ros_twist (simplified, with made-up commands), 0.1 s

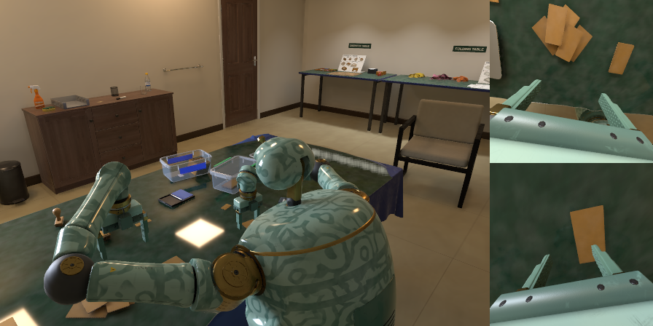R 554 -191 49, 1 0 -100, -10 -100 0, 75. L 480 336 232, 0 0 -100, 0 -100 0, 110. Base. Camera -340 601 800, 70 -61 -38, -66 -75 -1

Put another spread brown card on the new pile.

right_twist: {linear: {x: 0.011, y: -0.122, z: 0.007}, angular: {x: 0.00, y: 0.00, z: -0.04}}
right_gripper: {position: 0.075}
left_twist: {linear: {x: 0.000, y: 0.000, z: 0.000}, angular: {x: 0.00, y: 0.00, z: 0.00}}
left_gripper: {position: 0.110}
cmd_vel: {linear: {x: 0.000, y: 0.000}, angular: {z: 0.00}}
